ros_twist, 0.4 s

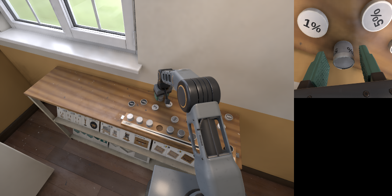R 594 245 44, 10 7 -99, -57 82 0, 54. Base. Camera 14 186 718, 62 16 -77, 25 -97 0

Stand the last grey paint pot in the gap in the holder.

twist: {linear: {x: 0.003, y: 0.001, z: -0.022}, angular: {x: 0.00, y: 0.00, z: 0.00}}
gripper: {position: 0.054}
cmd_vel: {linear: {x: 0.000, y: 0.000}, angular: {z: 0.000}}
